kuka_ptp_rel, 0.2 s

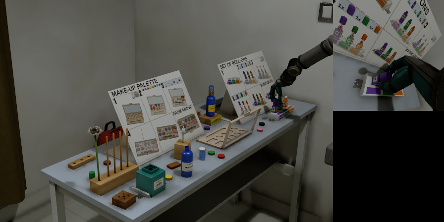R joints -14 16 -18 112 -29 22 51, 524 -52 89, -2 0 -100, 88 -47 -2, 29, tips 13 18 104, 18 60 105, 4 60 105. Torso joints 438. Base. Camera -367 1739 739, 62 -70 -34, -75 -67 0

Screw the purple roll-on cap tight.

PTP_REL {A1 22.11, A2 -0.21, A3 19.83, A4 0.35, A5 19.00, A6 -2.73, A7 -34.69}
GRIP(29.5)
